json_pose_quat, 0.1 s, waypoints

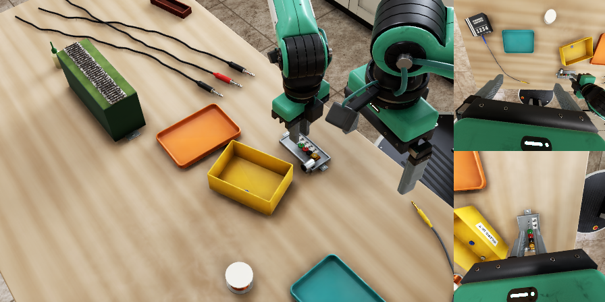R 608 -30 45, -1 1 -100, -98 -20 1, 19. L 668 233 308, 0 0 -100, 0 -100 0, 110. Camera 1021 541 886, -25 -57 -79, -88 47 -7
{"right": {"position": [0.608, -0.030, 0.045], "rotation": [0.000, -0.774, 0.633, 0.005], "gripper": 0.019}, "left": {"position": [0.668, 0.233, 0.308], "rotation": [0.000, 1.000, 0.001, -0.001], "gripper": 0.110}}

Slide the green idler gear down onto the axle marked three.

{"right": {"position": [0.608, -0.029, 0.093], "rotation": [0.000, -0.777, 0.630, 0.004]}, "left": {"position": [0.667, 0.234, 0.308]}}
